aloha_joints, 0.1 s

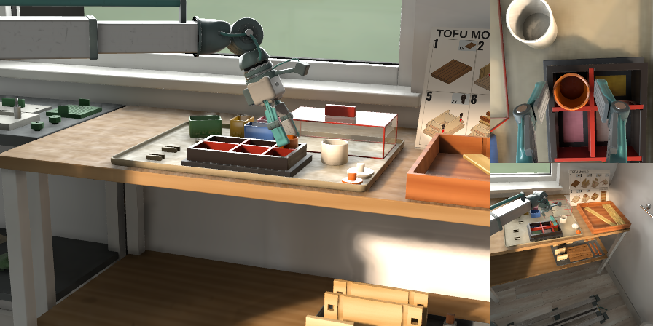R joints 53 89 170 184 -16 -68 -140, 537 -751 65, 0 -43 -90, -100 -1 0, 55. Torso joints 640. Base. Camera -1052 -1285 467, 90 36 -27, 37 -93 0
[0.931, 1.546, 0.170, 0.184, -0.280, -1.193, -2.452, 0.57, 0.640, 0.000, 0.000, 0.000]

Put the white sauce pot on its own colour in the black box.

[0.931, 1.564, 0.171, 0.185, -0.275, -1.208, -2.466, 0.57, 0.641, 0.000, 0.000, 0.000]
